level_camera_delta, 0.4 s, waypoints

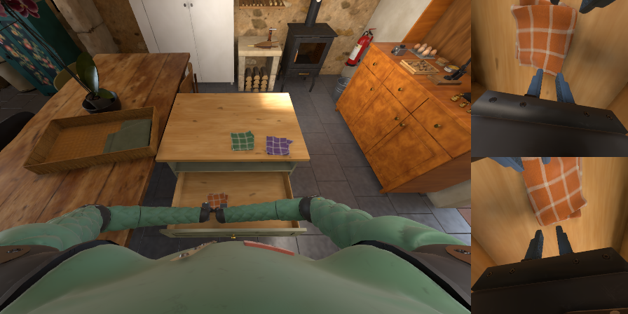R -78 1154 344, -3 90 43, 0 -43 91, 26. L -189 1159 348, 4 91 42, 0 42 -91, 26. Base. Head 0 55. Camera 1602, 0 82 57, 100 0 0

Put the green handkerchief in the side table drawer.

R502476502498500500500 L504474501498500500500
